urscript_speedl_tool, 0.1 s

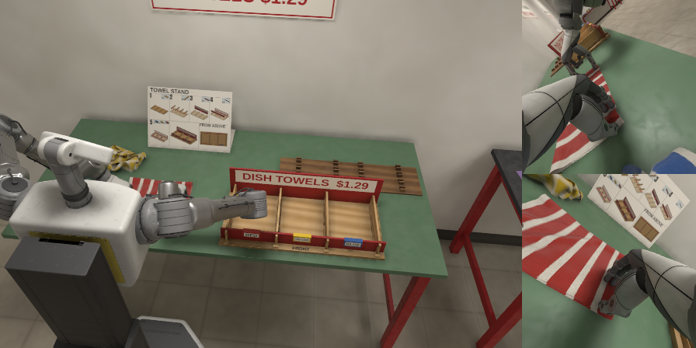R -342 1346 1186, 0 100 1, 10 -1 99, 39, tips 14 23 134, 25 78 135, 7 78 135, -11 43 71. L -571 1347 1185, 2 100 0, -99 2 12, 31, tips 15 -29 133, 25 -76 135, 7 -76 135, -11 -44 65. Base. Camera 1363, 1 70 72, 100 -1 0

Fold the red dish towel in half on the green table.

speedl(in_tool([0.005, 0.018, 0.001, 0.00, 0.00, 0.00]), a=5) # right
rq_move(159) # right
set_thumb([0.000, 0.000, 0.000]) # right
set_index([0.000, 0.000, 0.000]) # right
set_middle([0.000, 0.000, 0.000]) # right
set_ring([0.000, 0.000, 0.000]) # right
speedl(in_tool([-0.018, 0.009, 0.001, 0.00, 0.00, 0.00]), a=5) # left
rq_move(178) # left
set_thumb([0.000, 0.000, 0.000]) # left
set_index([0.000, 0.000, 0.000]) # left
set_middle([0.000, 0.000, 0.000]) # left
set_ring([0.000, 0.000, 0.000]) # left
set_base([-0.011, 0.000, 0.00])
